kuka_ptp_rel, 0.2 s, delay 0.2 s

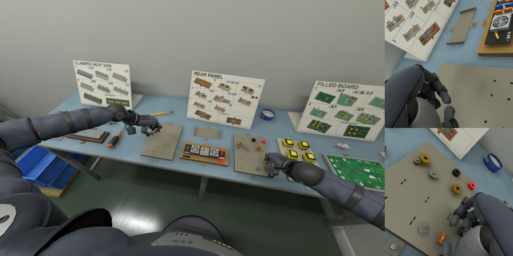R joints 32 70 -63 122 27 -54 62, 450 -286 835, 0 0 -100, 100 7 0, 13, tips 17 27 106, 18 67 108, 6 43 74, -9 40 66, -21 39 60. L joints 72 73 -92 106 88 -37 -14, 501 296 893, 0 0 -100, -72 69 0, 0, tips 18 -37 107, 18 -57 108, 6 -43 74, -10 -41 66, -22 -39 59. Torso joints 718. Base. Camera 127 15 1426, 64 13 -76, 19 -98 0

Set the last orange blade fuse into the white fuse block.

R: PTP_REL {A1 -0.85, A2 -0.59, A3 -0.24, A4 -0.83, A5 -1.37, A6 0.51, A7 0.73}
L: PTP_REL {A1 0.01, A2 0.04, A3 0.00, A4 0.06, A5 -0.04, A6 0.00, A7 0.04}
